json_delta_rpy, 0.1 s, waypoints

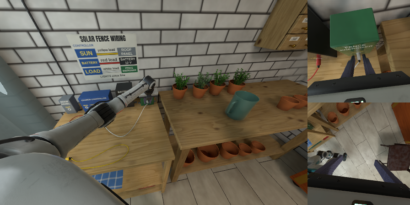R 340 -489 1122, 0 0 -100, 0 -100 0, 128. L 685 410 855, 35 30 -89, 64 -77 -1, 29. Base. Head 30 38. Camera 145 43 1353, 69 39 -61, 50 -87 0

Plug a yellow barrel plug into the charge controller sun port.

{"right": {"position": {"x": 0.1, "y": 0.1, "z": 0.0}}, "left": {"position": {"x": -6.0, "y": -3.4, "z": 12.9}, "rotation": {"roll": -0.1, "pitch": 0.0, "yaw": 0.0}}, "base": {"forward": -0.3, "left": 0.1, "turn_left": 0.0}, "head": {"pan": -0.1, "tilt": 0.0}}
